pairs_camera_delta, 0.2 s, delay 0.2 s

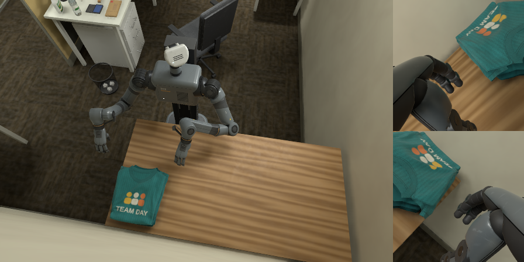R -556 86 1449, 0 45 89, -2 89 -45, 62, tips 17 8 124, 27 86 125, 6 86 125, -16 86 121. L -96 156 1416, -2 45 89, 32 -85 43, 62, tips 17 -8 124, 27 -86 124, 6 -86 124, -16 -86 121. Base. Camera 1557, 0 -41 -91

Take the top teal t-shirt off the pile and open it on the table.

R: position x=+0 y=+3 z=+0 rotation rx=+0.3 ry=+0.0 rz=+0.0 thumb thumb_x=+0 thumb_y=+0 thumb_z=+0 index index_x=+0 index_y=+0 index_z=+0 middle middle_x=+0 middle_y=+0 middle_z=+0 ring ring_x=+0 ring_y=+0 ring_z=+0 | L: position x=+0 y=+3 z=+0 rotation rx=+0.3 ry=+0.1 rz=+0.0 grip=+1 thumb thumb_x=+0 thumb_y=+0 thumb_z=+0 index index_x=+0 index_y=+0 index_z=+0 middle middle_x=+0 middle_y=+0 middle_z=+0 ring ring_x=+0 ring_y=+0 ring_z=+0 | base forward=+82 left=+0 turn_left=+0.0
